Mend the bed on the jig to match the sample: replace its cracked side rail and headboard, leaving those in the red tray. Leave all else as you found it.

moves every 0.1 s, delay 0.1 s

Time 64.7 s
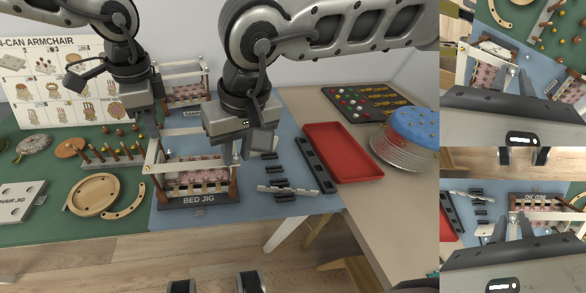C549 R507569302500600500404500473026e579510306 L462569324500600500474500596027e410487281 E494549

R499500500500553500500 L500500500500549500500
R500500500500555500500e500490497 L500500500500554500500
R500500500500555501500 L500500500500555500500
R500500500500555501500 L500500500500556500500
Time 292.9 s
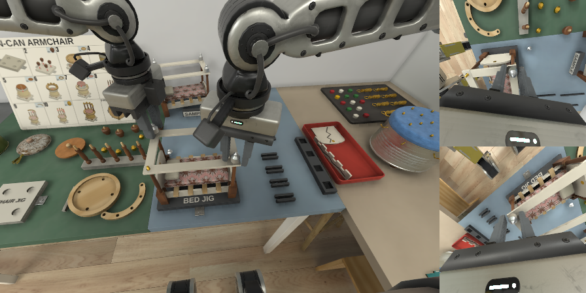C549 R507569302500600500402500521027e578503304 L462569324500600500515500599026e404497284 E494549

R500500500500464500500 L500499500500463500500
R500501500500478500500 L500500500500477500500
R500500500500490500500 L500500500500490500500
hold
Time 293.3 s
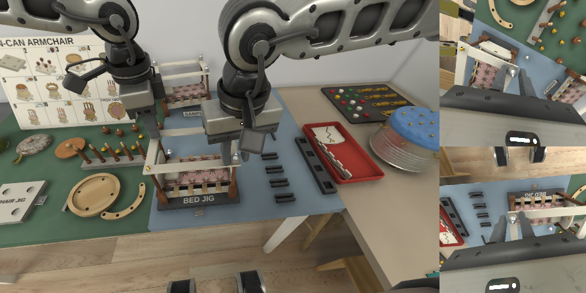C549 R506569303500600500403500475027e578506305 L462569324500600500468500595026e406493283 E494549

L500500500
R500500500500501500473 L500500500500501500474
hold
hold
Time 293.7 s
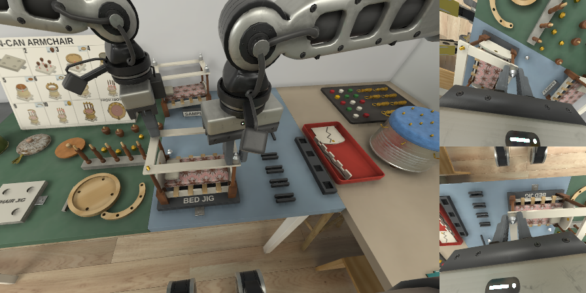C549 R507569302500600500403500474017e578506305 L462569324500600500467500595017e406493283 E494549

hold
R500500500500505500500 L500500500500505500500
R500500500500516500500 L500500500500516500500
R500500500500530500500e498493498 L500500500500530500500
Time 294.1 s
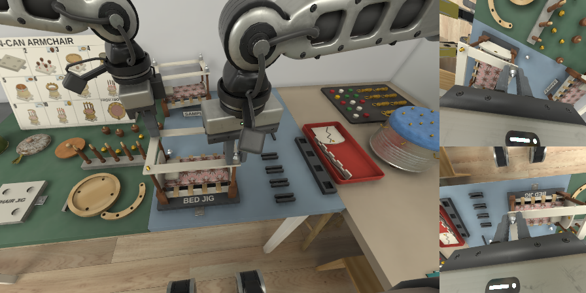C549 R507569303500600500402500480016e578506305 L462569324500600500474500596017e406493283 E494549

R500500500500544500500 L500500500500544500500
R500500500500552500500e498489496 L500500500500552500500
R500500500500555500500 L500500500500555500500
R500500500500555500500 L500500500500555500500e497508502
